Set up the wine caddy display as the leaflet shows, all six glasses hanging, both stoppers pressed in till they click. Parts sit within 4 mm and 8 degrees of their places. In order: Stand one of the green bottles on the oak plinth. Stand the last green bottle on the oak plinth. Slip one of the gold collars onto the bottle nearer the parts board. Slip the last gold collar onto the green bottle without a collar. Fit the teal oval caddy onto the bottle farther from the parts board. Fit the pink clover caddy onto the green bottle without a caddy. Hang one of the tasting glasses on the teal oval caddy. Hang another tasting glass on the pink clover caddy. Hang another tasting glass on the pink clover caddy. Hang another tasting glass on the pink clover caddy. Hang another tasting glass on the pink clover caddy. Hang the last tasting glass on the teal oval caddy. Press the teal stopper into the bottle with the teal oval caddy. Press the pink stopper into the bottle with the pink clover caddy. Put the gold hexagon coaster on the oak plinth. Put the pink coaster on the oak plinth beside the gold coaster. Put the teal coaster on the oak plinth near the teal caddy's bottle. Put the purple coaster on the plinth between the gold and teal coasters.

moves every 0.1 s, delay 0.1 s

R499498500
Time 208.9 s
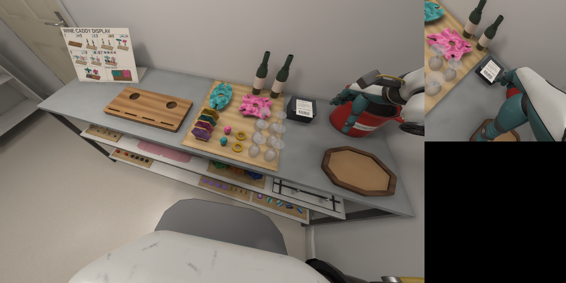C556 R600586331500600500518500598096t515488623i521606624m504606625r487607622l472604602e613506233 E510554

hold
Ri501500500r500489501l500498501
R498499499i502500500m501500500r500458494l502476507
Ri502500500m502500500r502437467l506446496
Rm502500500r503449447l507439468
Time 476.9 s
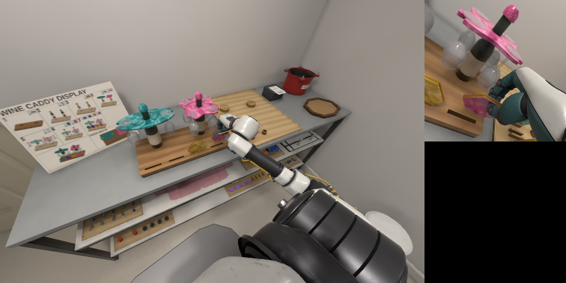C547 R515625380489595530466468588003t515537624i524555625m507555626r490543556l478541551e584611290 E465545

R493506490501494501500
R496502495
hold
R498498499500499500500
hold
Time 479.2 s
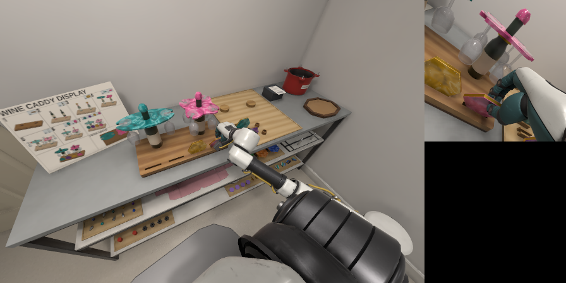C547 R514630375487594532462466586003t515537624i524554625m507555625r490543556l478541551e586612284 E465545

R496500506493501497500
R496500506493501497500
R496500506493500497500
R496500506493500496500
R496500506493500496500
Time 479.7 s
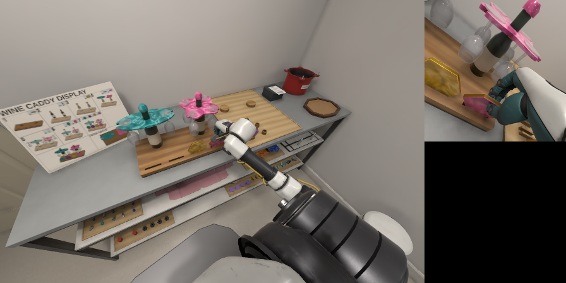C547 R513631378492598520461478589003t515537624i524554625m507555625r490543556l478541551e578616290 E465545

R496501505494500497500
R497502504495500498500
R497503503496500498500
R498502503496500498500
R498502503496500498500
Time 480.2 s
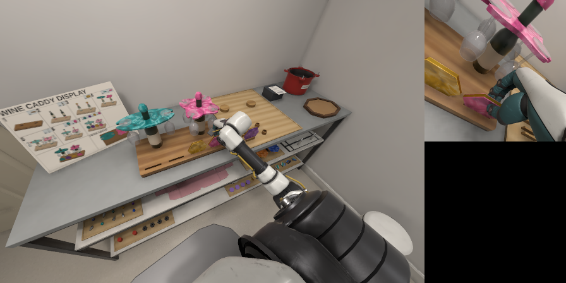C547 R512632380497599511460489591003t515537624i524554625m507555625r490543556l478541551e569619294 E465545

R498502502497500498500
R498501501498500499500t503516494m499492496
R499498499500500500500
R500498498
hold
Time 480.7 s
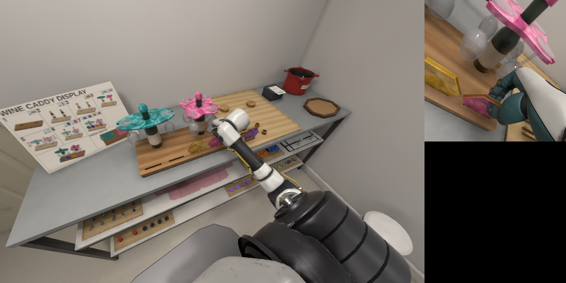C547 R511633381498600507460493591003t516537624i524554625m507555625r490543556l478541551e565619297 E465545

hold
R499499499
hold
Rt502514496i498492497m499493497
R499499498t501506499i499497499m500497499
Rt500499500i500501500m500501500
Rt500497500i500503500m500503500
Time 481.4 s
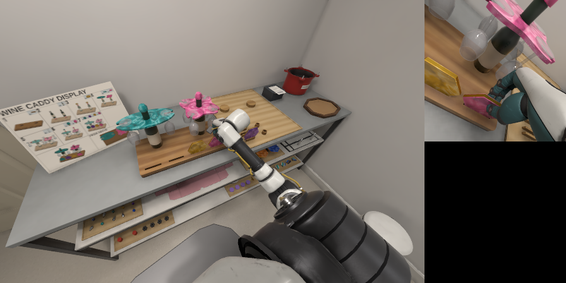C547 R511633381498600508460492591005t515536624i524555625m507555626r490543556l478541551e566619296 E465545

Rt500496500i500505500m500505500
Rt500494500i500508500m500508500r500498504l500499501
Rt500497500m500506500l501498505
Ri500503500r500498507l500499504
Rr500500504l500499503
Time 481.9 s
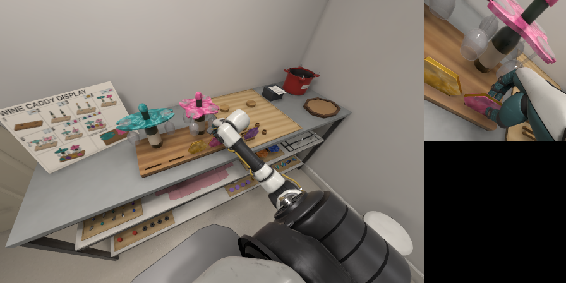C547 R511633381498600508460492591018t515530624i524563625m507564625r490541560l478540555e566619296 E465545

Rr500500504l500500502
hold
Rl501500502
Rr500500502
Rl500500502
Rr500499501
Rr500499501
hold
R500498499
hold
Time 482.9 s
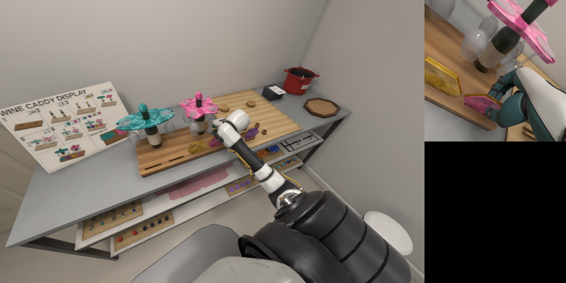C547 R511633381498600508460492591018t515530624i524563625m507564625r490540566l478540559e566619296 E465545

hold
hold
R499490499
R500482499
R504479500
R509481501
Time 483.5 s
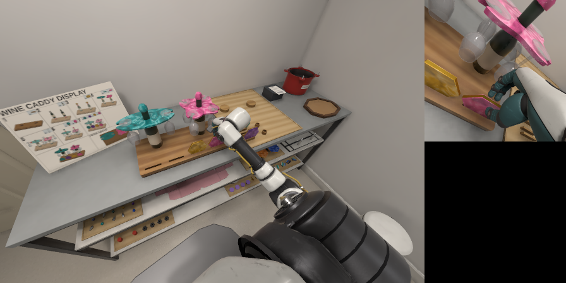C547 R512629381498600508460492591018t515530624i524563625m507564625r490540566l478540559e568617298 E465545

R519481505
R528482511499500500500
R535485521498500500500
R537490530497500500500
R538494537497500499500
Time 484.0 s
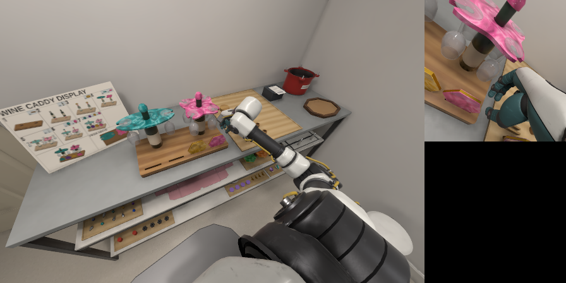C547 R522622386498600506460493591018t515530624i524563625m507564625r490540566l478540559e585600303 E465545

R537498540497500499500
R535501541
R534504540499500500500
R530506534499499499500
R525507528499499499500
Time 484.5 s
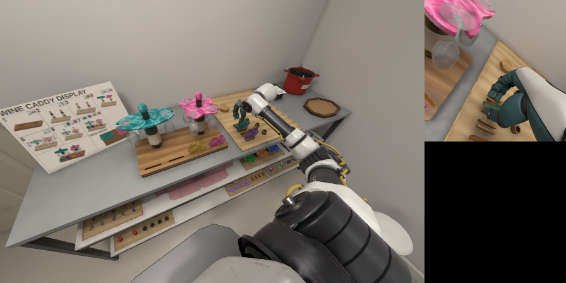C547 R543622407499600501459498591018t515530624i524563625m507564625r490540566l478540559e582593312 E465545

R519506522
R513505517
R507502509
hold
hold
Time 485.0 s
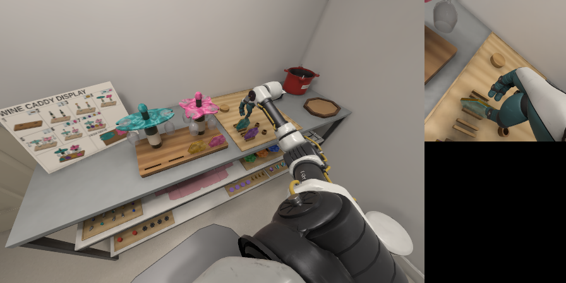C547 R550626416499600500459500591018t515530624i524563625m507564625r490540566l478540559e575594317 E465545

hold
R500498498
hold
R500498498
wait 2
R500507498
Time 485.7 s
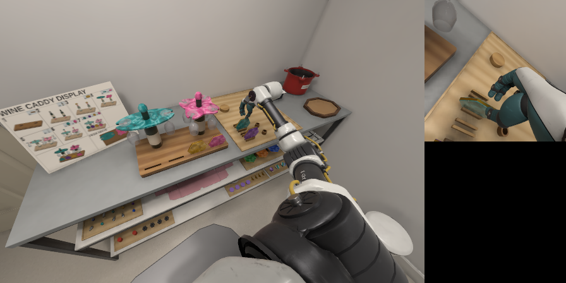C547 R550626416500600501459499591018t515530624i524563625m507564625r490540566l478540559e575594316 E465545

R501516497500499499500
R500519497
R500514498500500500500
R500507499
R500502499
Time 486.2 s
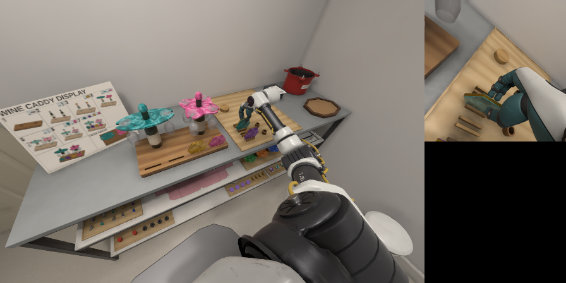C547 R551633415500600500458500591018t515530624i524563625m507564625r490540566l478540559e574596315 E465545

hold
hold
Rt500505500i500495500m500495500
hold
Rt500505500i500495500m500494500
Rt500504500i500495500m500494500
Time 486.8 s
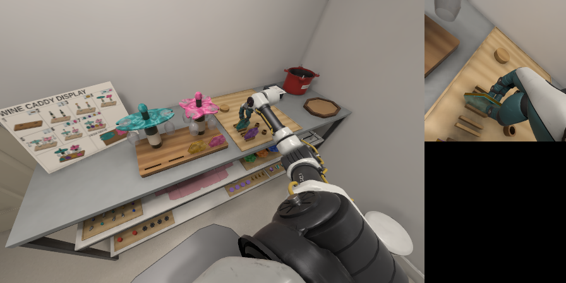C547 R551633416500600500458500591010t515535624i524559625m507559625r490540566l478540559e574597315 E465545

Rt500504500i500495500m500494500
Rt499500500i500494500m500497500
Rt500505498i499498499m499498498
Rt501512496i498496498m499496497r500500497l501500498
Rt502519493i498494497m499493496
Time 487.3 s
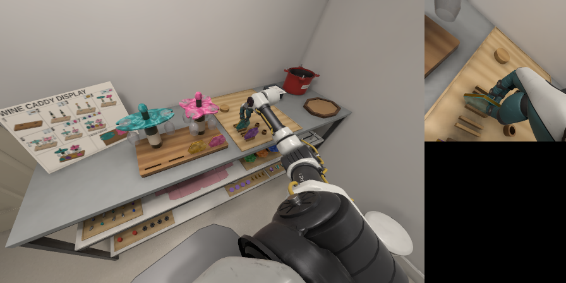C547 R551633416500600500458500591005t515536624i524555626m506555625r490540566l478540559e574597315 E465545

Ri498493497l501500497
Rt502517494i498492497m499492497r500500497
Rm499492496l500500498
Rr500500497l500500498
Rm500492496r500500497l500501498
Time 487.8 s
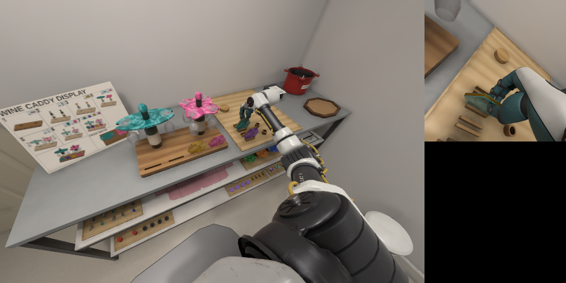C547 R551633416500600500458500591003t515537624i523555626m506555625r491540561l479540555e574597315 E465545

hold
R500496498r499501497l500501498
R500490498
R499482498
R497475496r500501499l500501498
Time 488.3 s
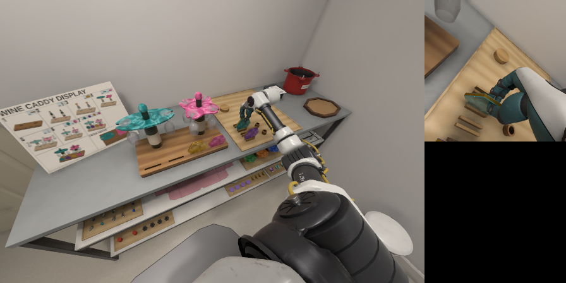C547 R551632415500600500458500591003t515537624i523555626m506555625r490541558l478541552e574596315 E465545

R494472493
R486469485502502501500
R478469477505504502500t501517494r500501499
R470471469506506503500
R465474464506508503500
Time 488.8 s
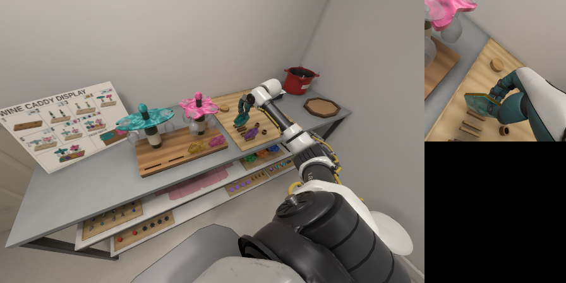C547 R543617408498600506463494593003t515537624i523555626m506555625r490542556l478542551e585590311 E465545

R462477463505508502500
R461479463505507502500
R463481464504505502500
R465482466504503502500
R469484470504500502500
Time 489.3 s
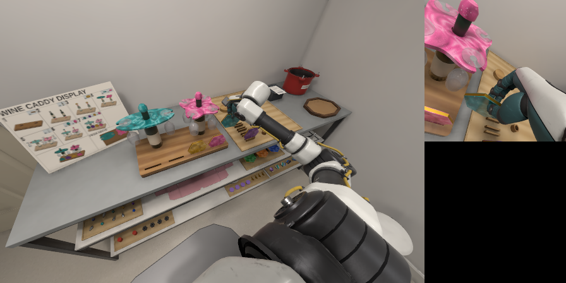C547 R524607391496599515473484595003t515537624i523555626m506555625r490542556l478542551e586594307 E465545

R473486474504498502500
R479488479503496501500
R484491484501496500500
R490495491500497500500
hold
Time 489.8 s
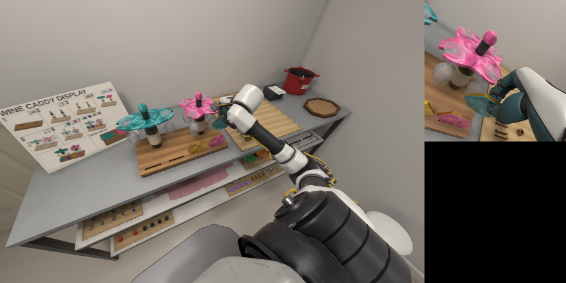C547 R515603382494598519469480593003t515537624i523555626m506555625r490542556l478542551e580602306 E465545

R498498499
hold
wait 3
R498498500
hold
hold
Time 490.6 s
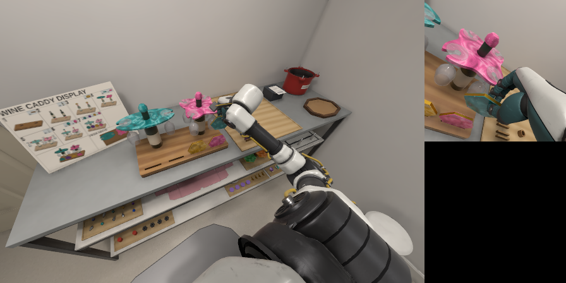C547 R515603382493598519469480593003t515537624i523555626m506555625r490542556l478542551e579603307 E465545

R498498499
hold
hold
B498503502
B494512509
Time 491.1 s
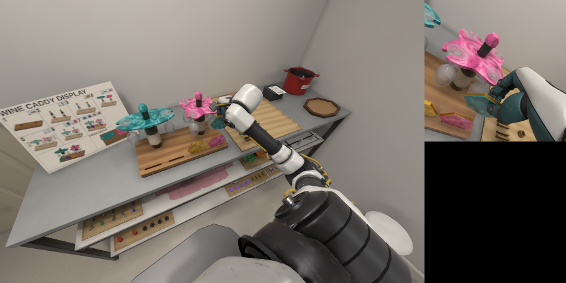C547 R514603382493598519469480593003t515537624i523555626m506555625r490542556l478542551e578603307 E465545

B487523519
Rt500516494i499491496m500493497r500501500 B481533528
B477540533
B476543534
B477541533
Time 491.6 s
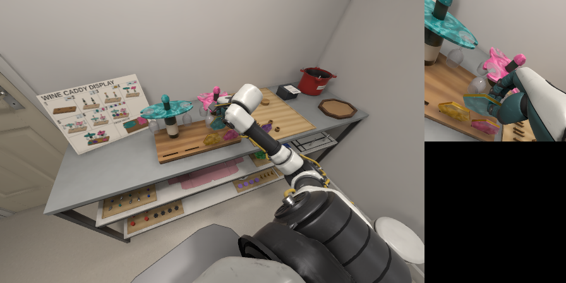C547 R514602381493598519469480593003t514537624i524555625m507556626r490543556l478542551e580604308 E465545

B480535529
B485526521
B492515512
hold
hold
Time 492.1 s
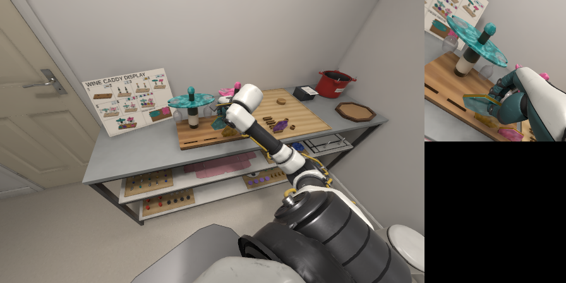C547 R515602383494598519469480593003t514537624i524555625m507556626r490543556l478542551e579603308 E465545

Rt502516494m499491496
hold
hold
hold
hold
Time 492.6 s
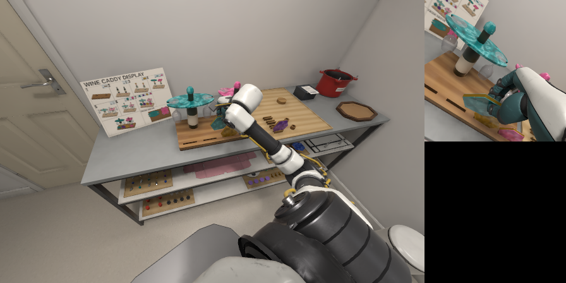C547 R514603382493598519469480593003t515537624i524555625m507556626r490543556l478542551e578604307 E465545

hold
hold
hold
hold
R490503499501502500500
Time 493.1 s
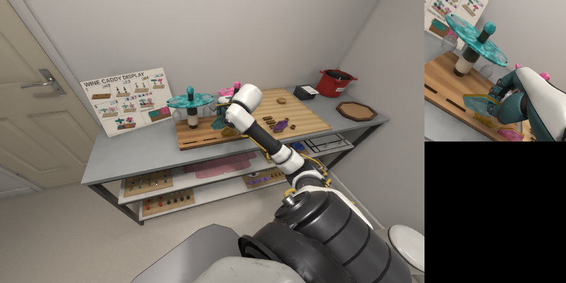C547 R514603382494598519469480593003t515537624i524555625m507556626r490543556l478542551e578603307 E465545

R481509498501504500500
R472514497502506500500
R468516497503506499500
R464519496504505499500
R459523495505503498500
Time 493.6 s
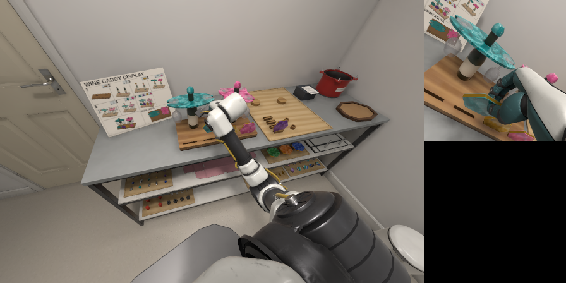C547 R504609382495597522476477594003t515537624i524555625m507556626r490543556l478542551e550621302 E465545

R456525495506502498500
R456526496506502499500t503516494i498493497m498491495
R460524496505501499500
R466522496505501499500
R472517497504501499500
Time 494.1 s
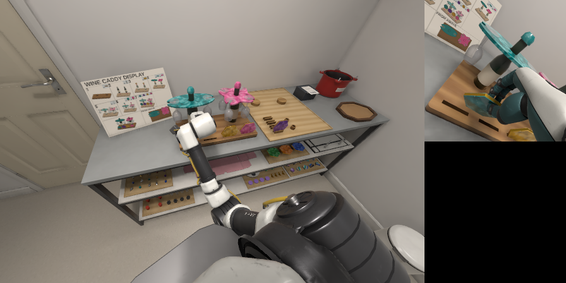C547 R484622381498595531478470593003t515537624i524556625m506555625r490543556l478542551e518629286 E465545

R479513497503501500500
R485508498
R492504498
hold
hold
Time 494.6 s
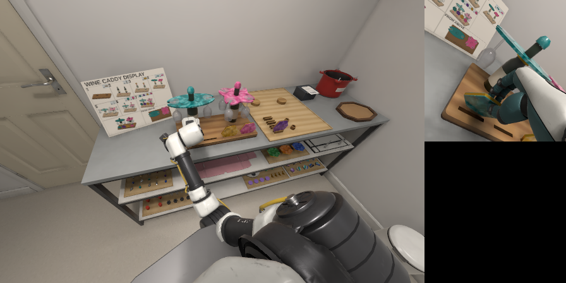C547 R476627381499594534479467592003t515537624i524556625m506555625r490543556l478542551e509628278 E465545

hold
hold
hold
R501497499
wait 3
R501498498500498500500
R502499498500496501500
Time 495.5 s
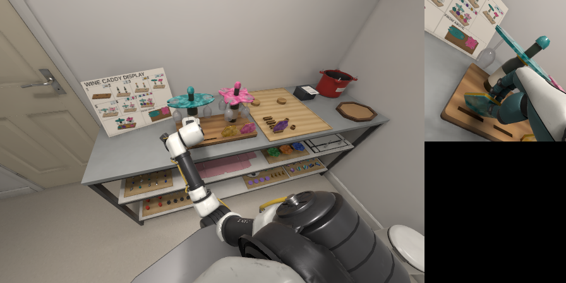C547 R476627381498594534479467592003t515537624i524556625m506555625r490543556l478542551e509629279 E465545

R502499498500496502500t501516494i498491497m500492496
R502499498499496502500
R502498498499496501500
R502498498500496501500
hold
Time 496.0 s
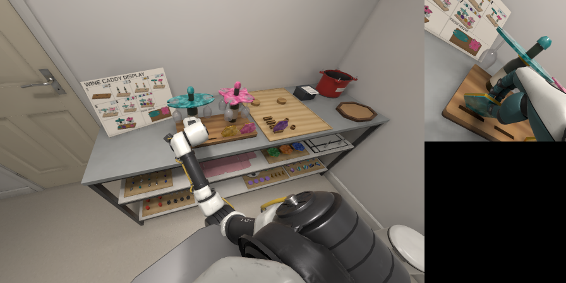C547 R477627380494594533474467591003t515537624i524555625m506555625r490543556l478542551e513629280 E465545

hold
R499498499
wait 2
R500499498
R499501498500501501500
R499503497500502501500
